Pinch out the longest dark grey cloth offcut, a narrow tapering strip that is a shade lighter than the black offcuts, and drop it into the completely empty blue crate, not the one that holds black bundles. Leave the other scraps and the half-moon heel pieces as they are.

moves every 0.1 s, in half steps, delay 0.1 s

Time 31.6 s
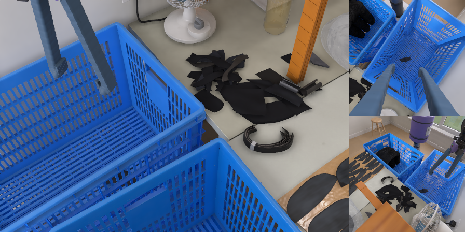C553 R433681417500600500411500545118e418495344

done
